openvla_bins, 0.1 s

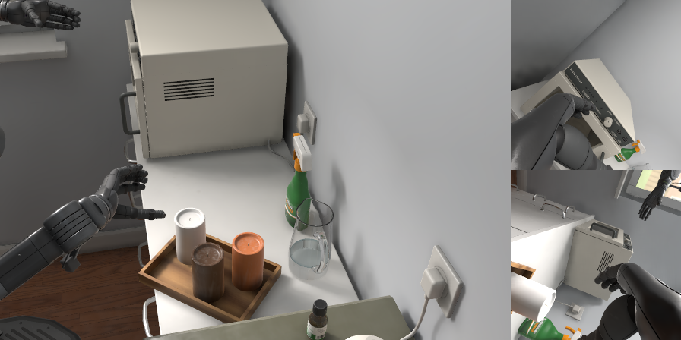R -217 59 1231, 80 3 60, -48 -56 68, 88, tips 14 -5 124, 21 98 125, 4 98 125, -12 99 121, -28 99 105. L -509 -389 1551, 78 46 -42, -59 36 -72, 96, tips 15 12 123, 21 -106 124, 4 -106 125, -13 -107 122, -28 -104 102. Camera 1027, 3 -78 -62

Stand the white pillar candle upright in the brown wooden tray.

done
